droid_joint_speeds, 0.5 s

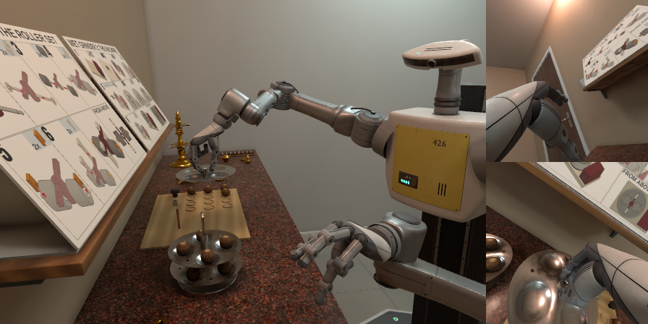R joints 86 94 -80 120 70 -69 78, 623 -434 240, 3 7 -100, 91 -41 0, 18, tips 15 32 134, 26 65 136, 7 67 136, -11 47 60. L joints 41 47 -48 115 -33 -71 94, 723 213 237, 89 2 -46, -44 -23 -87, 104, tips 9 10 133, 25 -111 135, 7 -113 136, -11 -44 71. Torso joints 578. Base. Camera 1027 575 558, -46 -85 -27, -87 49 -5

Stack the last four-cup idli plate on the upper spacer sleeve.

[0.11, -0.28, 0.05, -0.08, 0.00, -0.16, 0.12, 0.97, 0.000, 0.000, 0.000, 0.000, 0.000, 0.000, 0.000, 0.000, 0.000, 0.000, 0.000, 0.000, 0.00, 0.00, 0.00, 0.00, 0.00, 0.00, 0.00, 0.00, 0.000, 0.000, 0.000, 0.000, 0.000, 0.000, 0.000, 0.000, 0.000, 0.000, 0.000, 0.000, 0.001, 0.000, 0.000, 0.000]
